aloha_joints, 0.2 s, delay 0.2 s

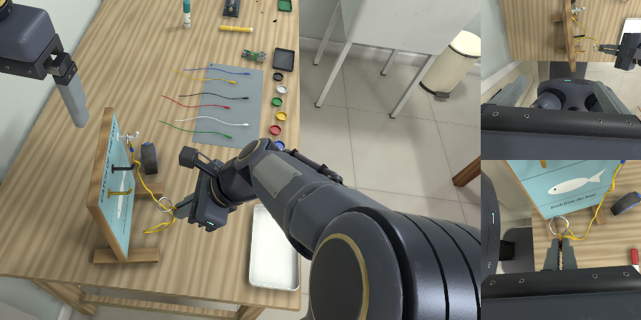R joints -28 24 -22 115 34 48 73, 389 -49 992, -4 58 -82, 100 3 -3, 4. L joints -44 11 -9 75 -15 106 32, 360 115 1269, 0 0 -100, 0 -100 0, 110. Torso joints 529. Camera 124 -135 1589, 56 -1 -83, 15 -98 11
[-0.764, 0.183, -0.152, 1.306, -0.267, 1.851, 0.563, 1.00, -0.482, 0.427, -0.389, 2.002, 0.586, 0.843, 1.267, 0.04, 0.529]

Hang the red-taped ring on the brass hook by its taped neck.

[-0.765, 0.183, -0.152, 1.306, -0.267, 1.851, 0.564, 1.00, -0.361, 0.424, -0.283, 1.868, 0.706, 1.120, 1.079, 0.00, 0.529]
